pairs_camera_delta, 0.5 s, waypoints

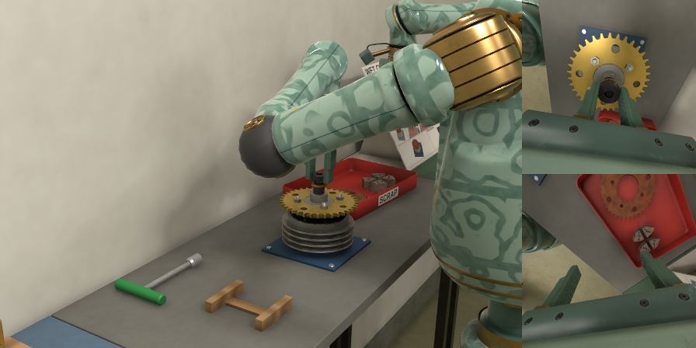R 304 -129 1487, -1 95 32, -44 -29 85, 92. L 112 1 1287, 0 95 32, -79 -20 58, 30. Base. Camera 1402, 0 -95 -32

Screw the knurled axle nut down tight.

R: position x=+0 y=+0 z=-1 grip=-2 | L: position x=+0 y=+0 z=-1 rotation rx=+0.0 ry=-0.5 rz=-0.2 grip=+14 | base forward=+0 left=+0 turn_left=+0.0
